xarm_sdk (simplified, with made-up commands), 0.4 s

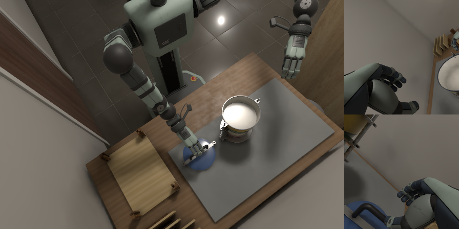R 577 -149 116, 38 14 -91, 92 3 39, 41, tips 13 13 104, 17 66 105, 3 66 105, -10 67 103. L 560 215 347, 29 -28 -91, -65 64 -41, 40, tips 13 -13 104, 18 -65 105, 4 -66 105, -10 -66 102. Base. Camera 802 -250 1031, -41 8 -91, 48 87 -14
right.set_servo_cartesian([576.6, -148.9, 115.8, 156.7, -6.9, 94.7])
right.set_gripper_position(435)
right.move_thumb(12.6, 12.6, 104.1)
right.move_index(17.4, 66.3, 105.4)
right.move_middle(3.3, 66.4, 105.1)
right.move_ring(-10.2, 66.8, 102.5)
left.set_servo_cartesian([559.9, 215.3, 346.6, -155.9, 0.3, -134.6])
left.set_gripper_position(419)
left.move_thumb(13.1, -13.2, 104.0)
left.move_index(17.7, -65.3, 105.1)
left.move_middle(3.6, -65.8, 105.0)
left.move_ring(-10.1, -66.1, 102.5)
base.move(0.0, 0.0, 0.0)

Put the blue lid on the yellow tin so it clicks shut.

right.set_servo_cartesian([576.8, -148.7, 115.9, 156.7, -6.9, 94.7])
right.set_gripper_position(438)
right.move_thumb(12.6, 12.3, 104.1)
right.move_index(17.3, 66.5, 105.4)
right.move_middle(3.3, 65.9, 105.1)
right.move_ring(-10.2, 67.0, 102.5)
left.set_servo_cartesian([560.8, 214.1, 345.5, -156.0, 0.3, -134.5])
left.set_gripper_position(418)
left.move_thumb(13.2, -13.2, 104.0)
left.move_index(18.2, -65.0, 105.0)
left.move_middle(3.6, -65.9, 105.0)
left.move_ring(-10.1, -66.3, 102.5)
base.move(0.0, 0.1, 0.0)
